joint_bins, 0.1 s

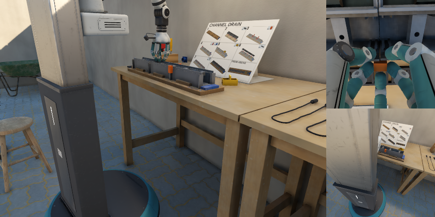R joints -7 34 120 2 28 -19, 493 60 946, -3 2 -100, 91 40 -2, 24, tips 0 -24 147, 23 -8 147, 10 13 151, -12 16 147, -16 -6 151. Torso joints 804. Base. Camera -383 -900 1100, 64 69 -34, 73 -68 -1

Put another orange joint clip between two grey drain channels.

128 128 128 128 128 128 15 128 128 128 128 128 128 128 128 128 128 128 128 128 128 128 128 128 128 128
